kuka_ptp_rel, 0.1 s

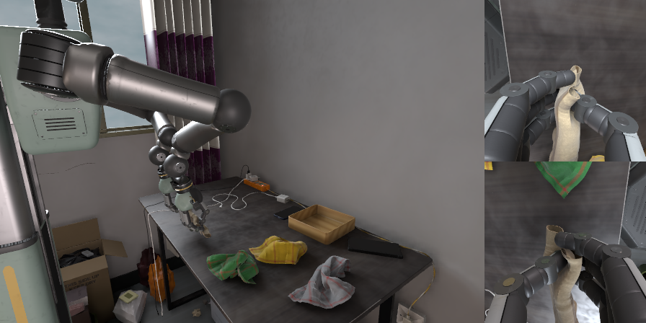R joints 75 16 -114 115 -70 -40 2, 378 -43 828, 25 3 -97, -96 -10 -25, 0, tips 0 -6 142, 23 -1 142, 0 12 148, -23 2 145. L joints 67 36 -108 125 -75 -47 4, 360 150 830, 25 2 -97, 96 10 25, 1, tips 0 7 142, 23 1 143, 0 -12 147, -23 -5 145. Torso joints 812. Base. Camera 146 -873 1255, 43 87 -23, 89 -45 -4

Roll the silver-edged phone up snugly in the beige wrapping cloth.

R: GRIP(0.0)
L: PTP_REL {A1 0.09, A2 -0.02, A3 -0.10, A4 0.02, A5 0.05, A6 0.03, A7 0.04}
L: GRIP(0.0)
